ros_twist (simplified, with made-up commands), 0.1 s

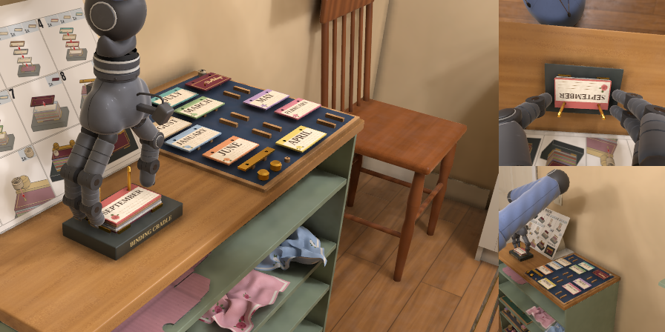R 694 147 853, 0 1 -100, 19 98 1, 105, tips 0 -65 176, 15 63 178, -15 63 178. Camera 264 880 1346, 27 -84 -46, -94 -34 7

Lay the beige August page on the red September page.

twist: {linear: {x: -0.001, y: -0.024, z: 0.172}, angular: {x: 0.00, y: 0.00, z: 0.00}}
gripper: {position: 0.105}
thumb: {thumb_x: 0.000, thumb_y: 0.000, thumb_z: 0.000}
index: {index_x: 0.000, index_y: 0.000, index_z: 0.000}
middle: {middle_x: 0.000, middle_y: 0.000, middle_z: 0.000}
